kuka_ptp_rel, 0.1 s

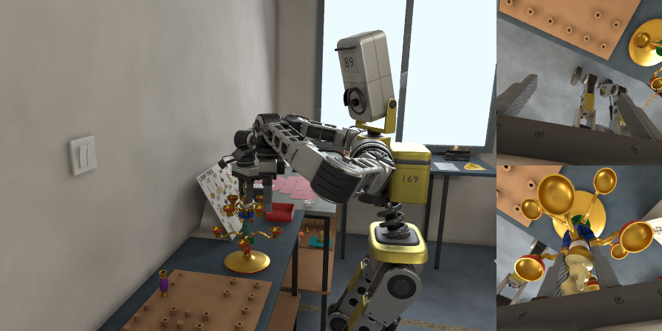R joints 102 1 -97 73 -77 87 -159, 458 54 250, 0 0 -100, 76 -65 0, 35. L joints 118 73 -93 123 110 -105 62, 328 296 334, 0 0 -100, 18 -98 0, 110. Torso joints 418. Base. Camera 126 1268 674, 25 -94 -24, -97 -25 -1

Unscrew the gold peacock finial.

R: GRIP(24.7)
